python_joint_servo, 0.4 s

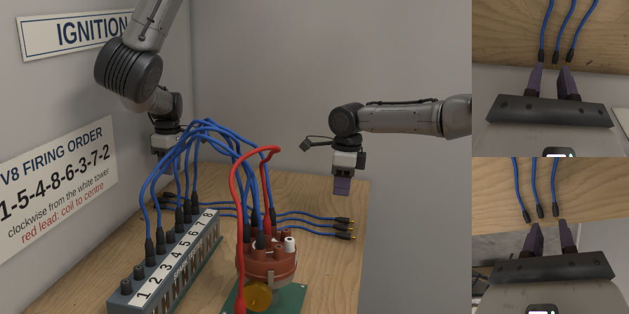R joints -7 15 -58 95 3 -78 152, 171 -33 103, -1 1 -100, 100 -5 -1, 29. L joints -28 21 9 94 25 -70 74, 195 426 104, -1 0 -100, -99 15 1, 29. Torso joints 682. Base. Camera -856 -17 560, 91 22 -35, 24 -97 0
right.servo_j([-0.122, 0.256, -1.019, 1.652, 0.045, -1.364, 2.650])
right.gripper.move(0.029)
left.servo_j([-0.485, 0.371, 0.160, 1.637, 0.434, -1.216, 1.288])
left.gripper.move(0.029)
torso.move(0.682)
base.move(0.000, 0.000, 0.000)

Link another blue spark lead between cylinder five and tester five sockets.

right.servo_j([-0.085, 0.188, -1.020, 1.499, -0.016, -1.369, 2.671])
left.servo_j([-0.387, 0.331, 0.138, 1.496, 0.302, -1.141, 1.345])
